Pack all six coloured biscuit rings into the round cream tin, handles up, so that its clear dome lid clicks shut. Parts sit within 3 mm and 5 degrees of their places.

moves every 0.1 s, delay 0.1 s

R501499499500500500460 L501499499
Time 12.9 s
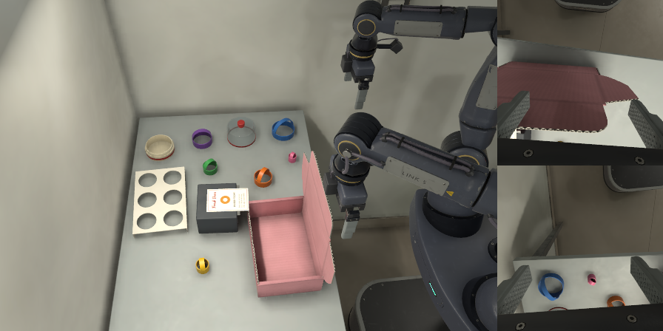C550 R570712491500600500510500401110e644645468 L546705386500600500510500401110e612648344

R498503498500499500460 L502496495
R492510497500497500460 L503490490
R483520495500493500500 L505482480
R475529493500488500500 L507473472
R469535491500483501460 L509469468
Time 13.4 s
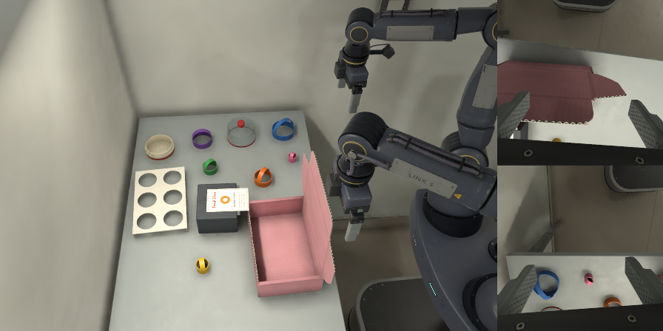C550 R564718490501600500517500401090e640645470 L547700380500600500510500401110e614647342

R467537491501480501460 L509470469
R466538491501478501460 L507477475
R465539491500477501473 L505484483
R465539491500477501500 L503491491
R466538492500479501500 L502496496
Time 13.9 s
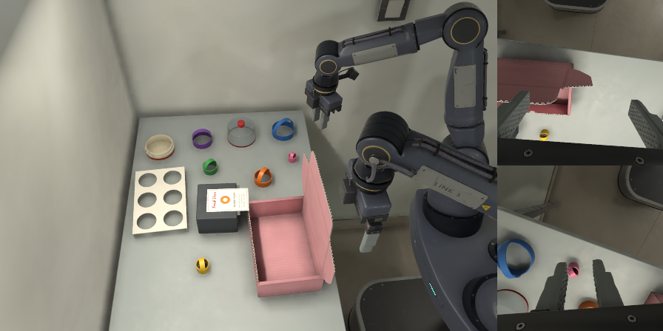C550 R546739486500600500552500415028e620649475 L550688368500600500510500401110e619646336

R468536492500481501500
R472533492500485500500
R477526494500489500500
R484516496500494501500
R493508497501497501500
